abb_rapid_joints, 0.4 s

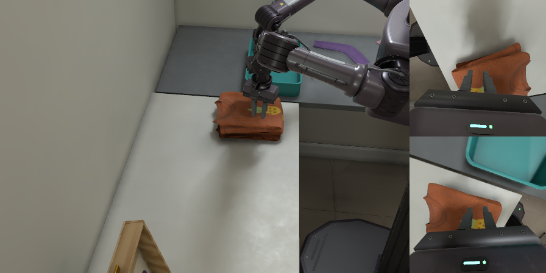R joints 100 25 -117 83 -67 10 19, 540 -138 119, 1 0 -100, -76 -64 -1, 24. L joints 104 9 -122 90 -61 14 79, 483 25 119, 1 1 -100, 100 -1 1, 24. Torso joints 767. Base. Camera 44 1364 1245, 33 -67 -66, -90 -43 -1
T_ROB_R: MoveAbsJ [99.7,24.7,-117.4,83.4,-67.4,10.3,18.8], vmax, fine, tool0;
T_ROB_R: g_MoveTo 24.2;
T_ROB_L: MoveAbsJ [104.4,9.3,-121.7,89.7,-61.0,13.6,79.3], vmax, fine, tool0;
T_ROB_L: g_MoveTo 23.7;
Set_torso [767.4];
Set_base [0.0,0.0,0.0];

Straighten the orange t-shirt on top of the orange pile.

T_ROB_R: MoveAbsJ [101.7,20.5,-121.8,78.3,-63.1,13.2,2.6], vmax, fine, tool0;
T_ROB_R: g_MoveTo 28.2;
T_ROB_L: MoveAbsJ [106.9,7.4,-126.5,85.6,-58.1,17.4,61.2], vmax, fine, tool0;
T_ROB_L: g_MoveTo 27.7;
Set_base [0.0,0.2,0.0];
